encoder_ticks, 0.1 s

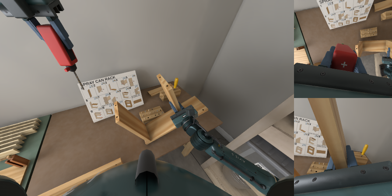R joints 6 44 -40 127 -42 -36 49, 481 -141 271, 95 30 -1, 27 -85 46, 18. L joints 143 49 -108 94 -65 99 -137, 445 263 559, 26 0 -97, 1 -100 0, 42. Torso joints 482. Base. Head 0 42. Camera 114 0 637, 74 0 -67, 0 -100 0
2120,2547,1589,3489,1576,1639,2605,18,3675,2610,815,3123,1308,3178,495,42,482,0,0,2048,2047,2527

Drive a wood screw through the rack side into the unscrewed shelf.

2021,2474,1669,3411,1460,1753,2802,0,3677,2611,815,3124,1309,3180,496,32,482,0,0,2048,2048,2527
